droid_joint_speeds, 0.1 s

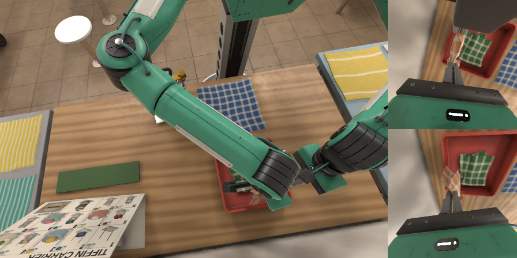R joints 91 32 -99 78 -84 67 125, 727 -152 216, 14 22 -96, -97 -15 -18, 5. L joints 77 8 -77 70 70 -78 -23, 714 -64 209, 20 -22 -95, -97 -15 -17, 2. Torso joints 708. Base. Camera 717 -327 763, -36 -1 -93, 15 99 -6

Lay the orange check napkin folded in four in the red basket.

[-0.02, 0.16, -0.03, 0.12, -0.24, -0.28, 0.47, 0.96, 0.07, -0.21, -0.09, -0.39, -0.01, 0.19, -0.64, 1.00, -0.006, 0.000, 0.000, 0.00]
